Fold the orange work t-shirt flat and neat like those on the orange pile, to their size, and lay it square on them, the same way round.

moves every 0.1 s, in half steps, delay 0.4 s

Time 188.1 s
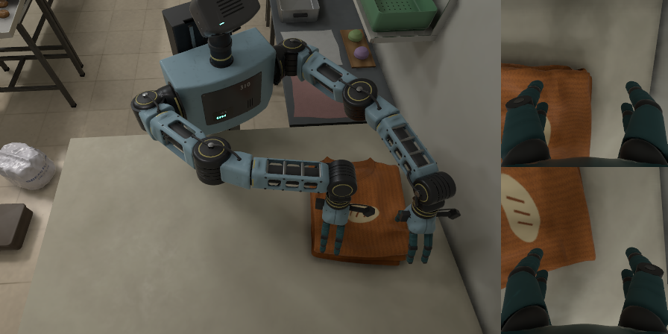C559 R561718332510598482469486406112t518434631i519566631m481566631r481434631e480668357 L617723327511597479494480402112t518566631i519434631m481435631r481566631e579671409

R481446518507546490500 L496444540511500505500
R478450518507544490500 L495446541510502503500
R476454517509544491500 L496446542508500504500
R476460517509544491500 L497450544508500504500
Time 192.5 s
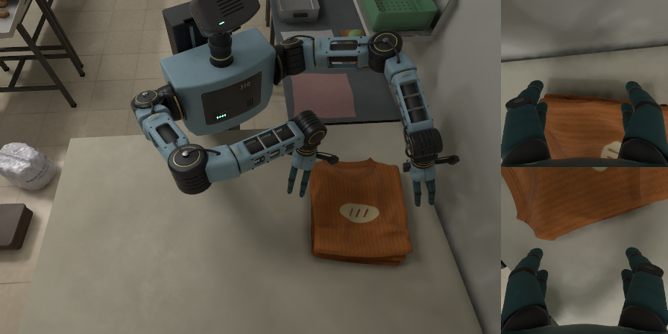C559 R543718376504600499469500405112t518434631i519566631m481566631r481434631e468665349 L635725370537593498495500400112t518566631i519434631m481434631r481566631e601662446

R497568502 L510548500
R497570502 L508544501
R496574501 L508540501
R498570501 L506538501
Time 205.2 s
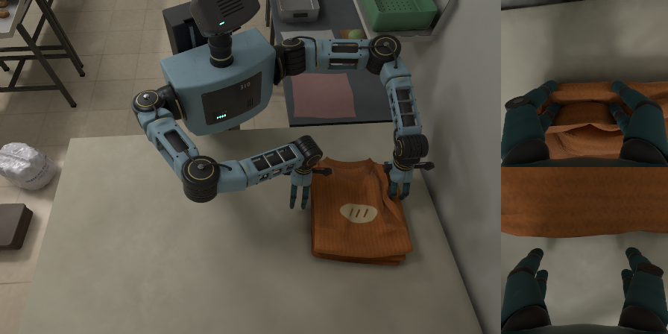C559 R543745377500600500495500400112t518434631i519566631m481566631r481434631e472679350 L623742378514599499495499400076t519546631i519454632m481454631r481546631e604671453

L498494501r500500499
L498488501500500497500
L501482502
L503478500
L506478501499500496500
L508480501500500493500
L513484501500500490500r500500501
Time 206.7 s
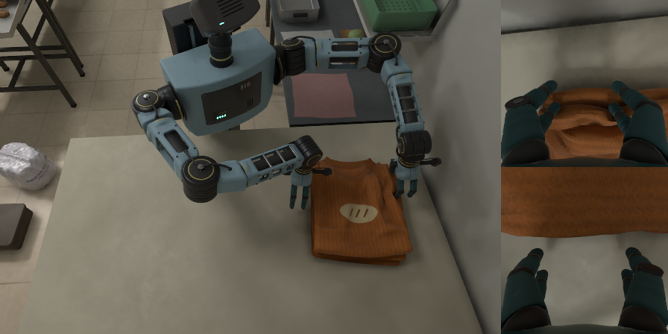C559 R543745377500600500495500400112t518434631i519566631m481566631r481434631e472679350 L628737378522597498495500400076t519546631i519454632m481454631r481546631e604669454

L522492499499500488500
L520494500499500488500
L517494500499500488500
L516496501500500490500
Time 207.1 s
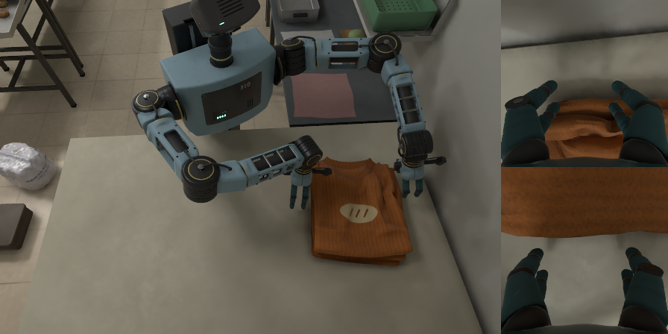C559 R543745377500600500495500400112t518434631i519566631m481566631r481434631e472679350 L633736378529596498495500400076t519546631i519454632m481454631r481546631e604669453

L513496501500500493500
hold
hold
L500498500500500497500
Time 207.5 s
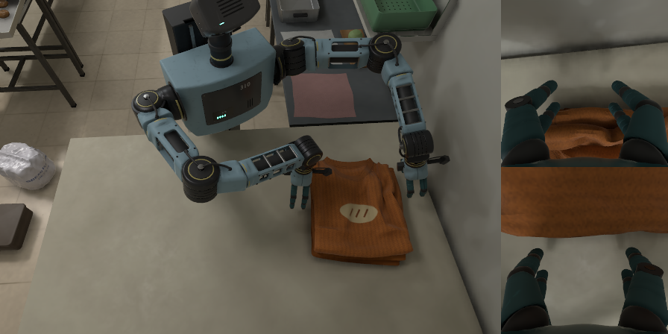C559 R543745377500600500495500400112t518434631i519566631m481566631r481434631e472679350 L637736378535594498495500400076t519546631i519454632m481454631r481546631e604669453

hold
hold
hold
L494486502498500501500
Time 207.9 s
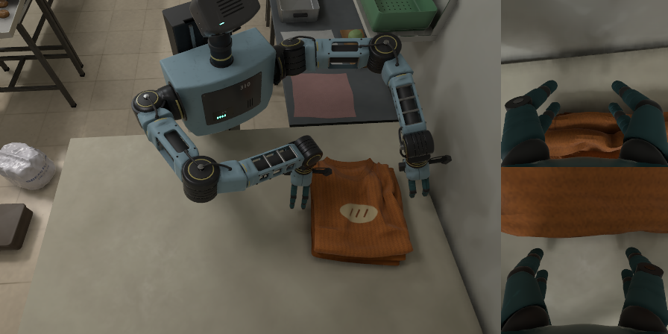C559 R543745377500600500495500400112t518434631i519566631m481566631r481434631e472679350 L638735378537593498495500400076t519546631i519454632m481454631r481546631e604669453

L490476503500500503500
L485466503
L482462503501500504500
L478460503502500506500
L474460501500500507500e497482500
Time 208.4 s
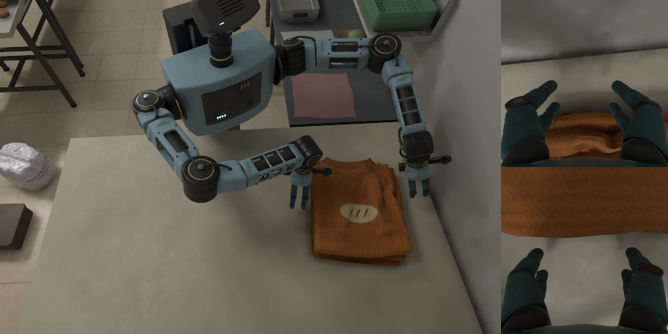C559 R543745377500600500495500400112t518434631i519566631m481566631r481434631e472679350 L639735378538593498495500400076t519546631i519454632m481454631r481546631e604669453

L468462500500500507500
L463466500501500509500
L456470500500500510500
L448474500501500512500
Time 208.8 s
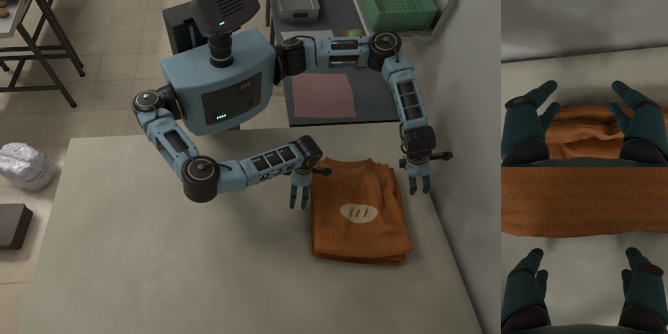C559 R543745377500600500495500400112t518434631i519566631m481566631r481434631e472679350 L636730378536593498495500400076t519546631i519454632m481454631r481546631e604667454

L443476499501500512500
L440480499501500512500
L438486500501500512500
L438490500501500512500
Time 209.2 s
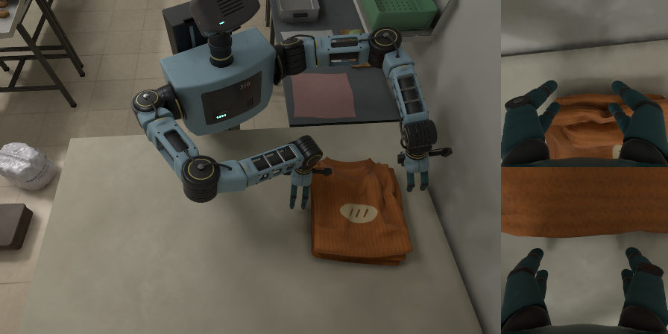C559 R543745377500600500495500400112t518434631i519566631m481566631r481434631e472678350 L631725378531595498495500400076t519546631i519454632m481454631r481546631e603665455

L440496499
L443498499501500509500
L446502499
L446504499500500507500
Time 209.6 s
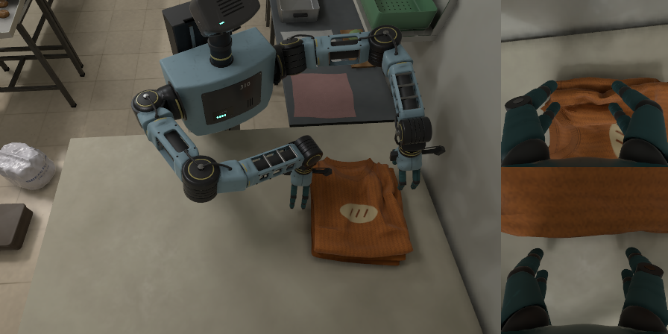C559 R543745377500600500495500400112t518434631i519566631m481566631r481434631e472678350 L622722378526597498494499400076t519546631i519454632m481454631r481546631e603664455

L450506499
L453508499501500504500
L458510500501500504500
L464510501
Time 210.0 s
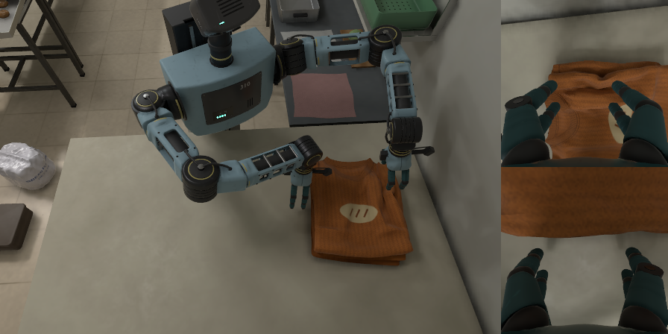C559 R543745377500600500495500400112t518434631i519566631m481566631r481434631e472678350 L614721377521598499495500400076t519546631i519454632m481454631r481546631e603664455

hold
L486502500
hold
hold
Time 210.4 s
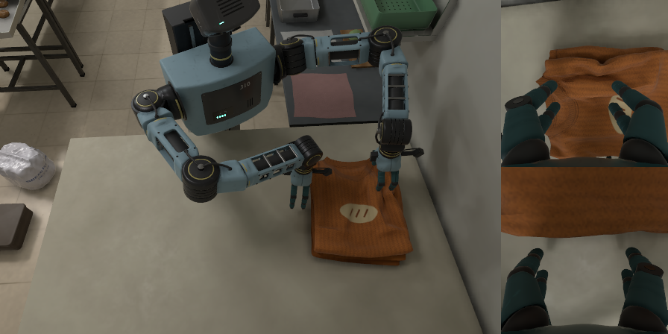C559 R543745377500600500495500400112t518434631i519566631m481566631r481434631e472678350 L606723377519598499495500400076t519546631i519454632m481454631r481546631e603664454

hold
L507500503
L515502504
L526506506500500497500
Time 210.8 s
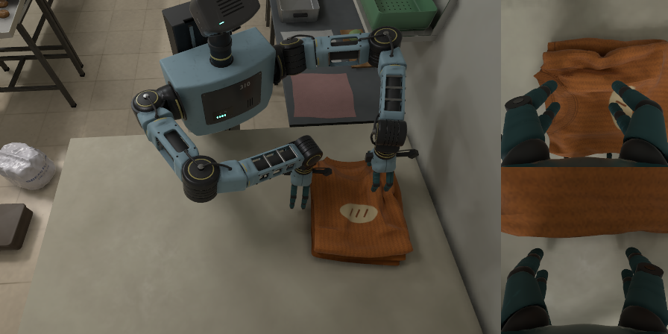C559 R543745377500600500495500400112t518434631i519566631m481566631r481434631e472678350 L604724377518598499495500400076t519546631i519454632m481454631r481546631e603664454

L532508507499500496500e501500504
L535512507
L535514507498500494500
L536518506500500493500
L535520507500500493500
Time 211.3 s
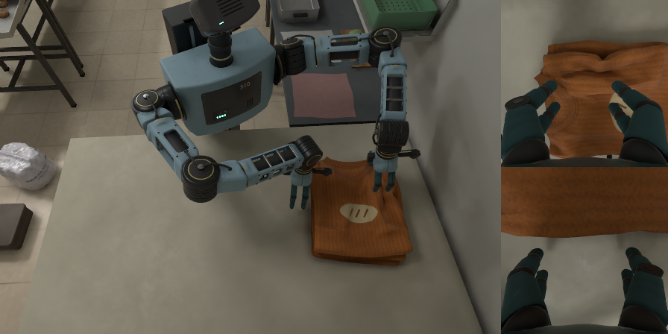C559 R543745377500600500495500400112t518434631i519566631m481566631r481434631e472678350 L606724377518598499495500400076t519546631i519454632m481454631r481546631e603664454

L531524505500500493500
L528526505500500493500
L524528503
L521530502499500496500
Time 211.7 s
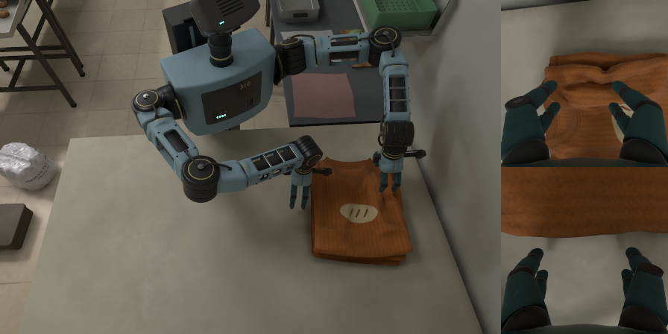C559 R543745377500600500495500400112t518434631i519566631m481566631r481434631e472678350 L612727378521598498494500400076t519546631i519454632m481454631r481546631e603665455

L516530501499500496500
L513532501
L508530501
L507526500
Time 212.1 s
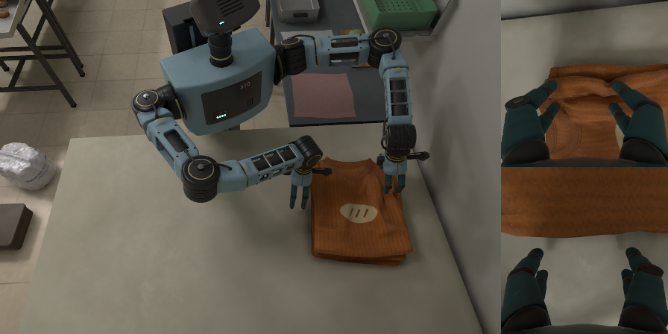C559 R543745377500600500495500400112t518434631i519566631m481566631r481434631e472678350 L617731379524597499495500400076t519546631i519454632m481454631r481546631e604666455

L504518499499500498500
L504510499
L507502500
L508500501500500497500
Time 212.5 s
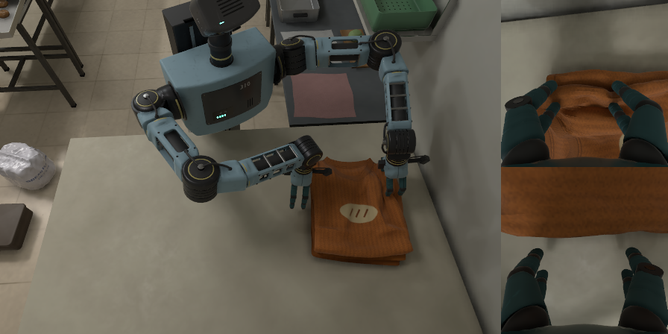C559 R543745377500600500495500400112t518434631i519566631m481566631r481434631e472678350 L619736379525597499495500400076t519546631i519454632m481454631r481546631e604668455

L510498500
L510498500499500496500
L513498501
L513498501
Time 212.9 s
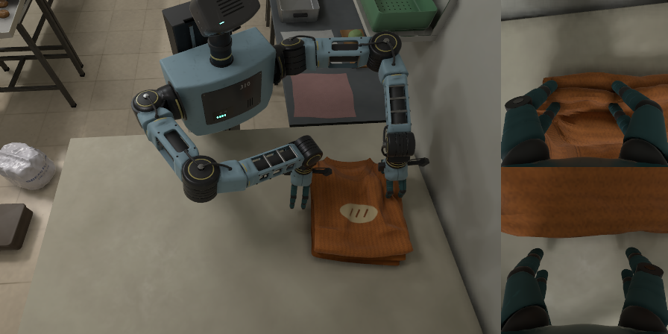C559 R543745377500600500495500400112t518434631i519566631m481566631r481434631e472678350 L621739379526597498495500400076t519546631i519454632m481454631r481546631e604669454

L513500501500500497500
L512500499
L510500500500500497500
L510498500
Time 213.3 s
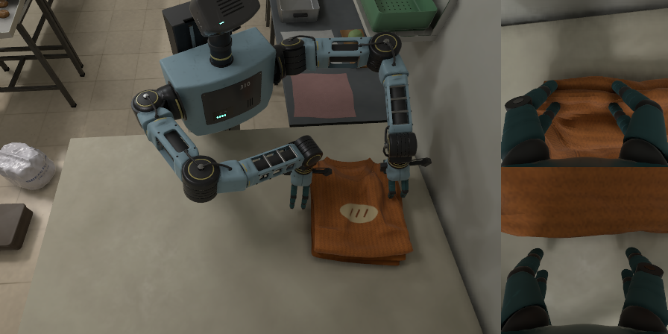C559 R543745377500600500495500400112t518434631i519566631m481566631r481434631e472678350 L623738378527596498495500400076t519546631i519454632m481454631r481546631e604669454

L510498500
L508498501499500498500
hold
hold
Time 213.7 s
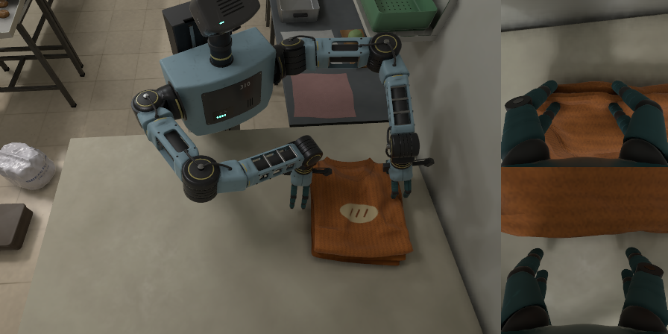C559 R543745377500600500495500400112t518434631i519566631m481566631r481434631e472678350 L625739378528596499495500400076t519546631i519454632m481454631r481546631e604669454

hold
hold
hold
L499490498t500513500i500487500m500487500r500512500
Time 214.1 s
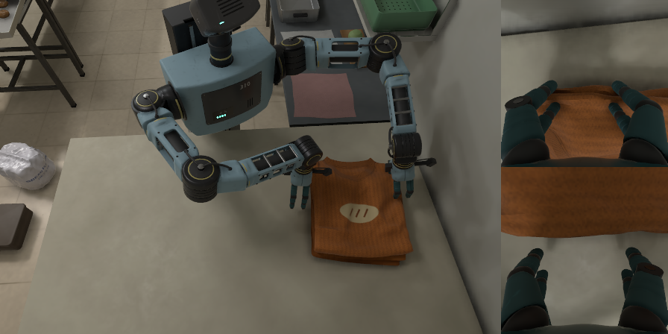C559 R543745377500600500495500400112t518434631i519566631m481566631r481434631e472678350 L627739378529596498495500400076t519546631i519454632m481454631r481546631e604669454

L500482497500500497500t500519500i500480500m500480500r500520500
L504472495t500517499i500483499
L505468494r500510499
L507468493t500503500
L507472490499500498500
L510480486499500496500i500499500
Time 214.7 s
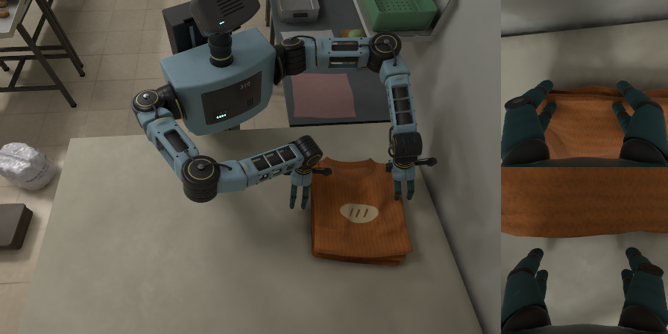C559 R543745377500600500495500400112t518434631i519566631m481566631r481434631e472678350 L627738378529596498495500400098t519558632i519443632m481444632r481556632e604669454

L510488483e494488477
L513494476501500494500
L515496472499500496500
L517498466498500494500
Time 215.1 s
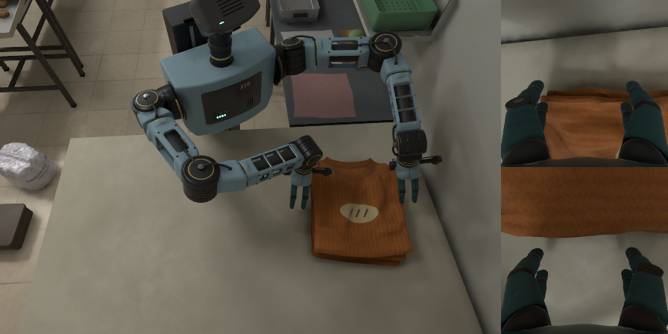C559 R543745377500600500495500400112t518434631i519566631m481566631r481434631e472678350 L628733377530595498495500400112t519567631i519435631m481434631r481566631e604668453

L520500463498500494500
L521500460500500493500
L520500459500500493500
L515502460500500493500
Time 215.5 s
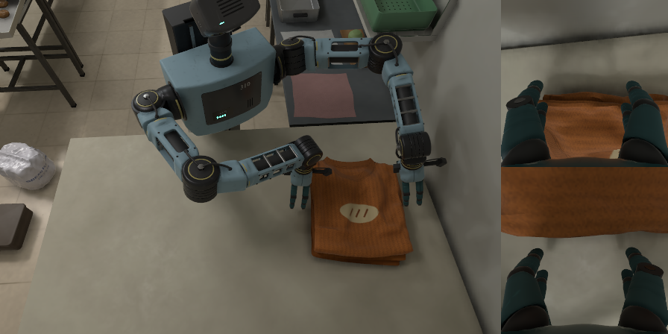C559 R543745377500600500495500400112t518434631i519566631m481566631r481434631e472678350 L631732373532595498495500400112t519566631i519434631m481434631r481566631e603666449

L512502462
L510504466499500496500
L508508470500500497500
L506514474502500496500
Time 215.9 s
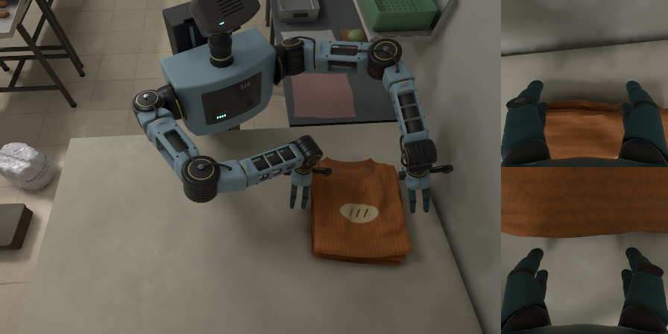C559 R543745377500600500495500400112t518434631i519566631m481566631r481434631e472678350 L635732367535594498495500400112t519566631i519434631m481434631r481566631e601667443

L503520476
L502522479503500498500
L500522480
L501522484
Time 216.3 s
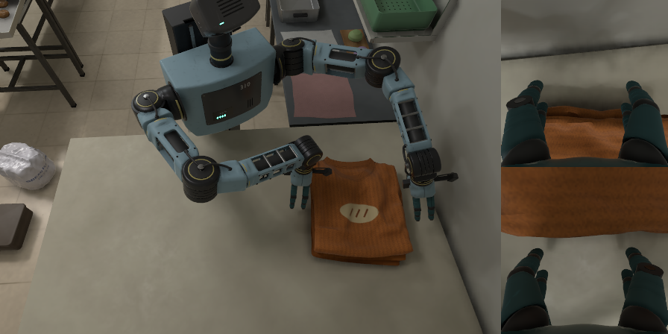C559 R543745377500600500495500400112t518434631i519566631m481566631r481434631e472678350 L637733361537593499495500400112t519566631i519434631m481434631r481566631e599668436

L501520487502500499500
L497514492501500502500
L492506496501500504500
L487502499500500507500
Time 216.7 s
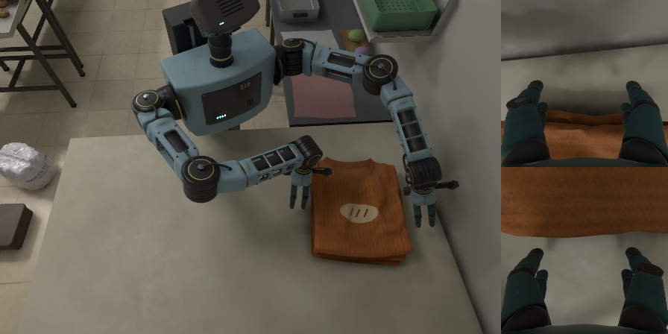C559 R543745377500600500495500400112t518434631i519566631m481566631r481434631e472678350 L638737358537593500495502400112t519566631i519434631m481434631r481566631e597670430

L484498502500500507500
L482498503500500510500
L482498503501500512500
L481500501499500513500
